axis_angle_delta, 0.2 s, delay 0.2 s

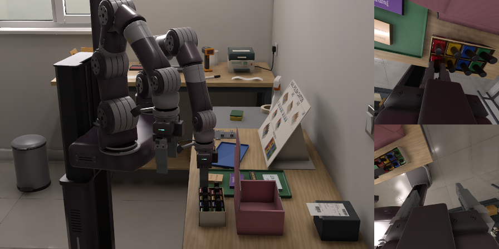R 258 -360 290, 0 0 -100, 0 -100 0, 94. L 310 -70 86, 0 1 -100, 20 -98 -1, 16. Base. Camera 558 -1494 821, -20 92 -34, 98 21 -1

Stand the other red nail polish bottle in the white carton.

right position: 0.0 0.0 0.0; rotation: -0.94 -0.34 -0.02 0.1
left position: 0.0 0.1 -0.7; rotation: -0.69 -0.63 -0.35 0.1; gripper: 0.0
base: 0.0 0.0 0.0
